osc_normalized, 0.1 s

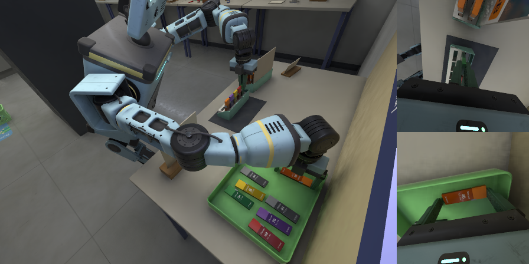R 666 -364 16, -1 1 -100, 86 -52 -1, 104. L 520 78 93, 2 1 -100, 85 -52 2, 8. Base. Camera 459 -692 582, -18 67 -72, 98 11 -13

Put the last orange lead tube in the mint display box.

[0.002, 0.000, 0.087, 0.000, -0.002, 0.046, -0.82, 0.000, 0.000, 0.000, 0.000, 0.000, 0.000, 0.90, 0.000, 0.000, 0.000]
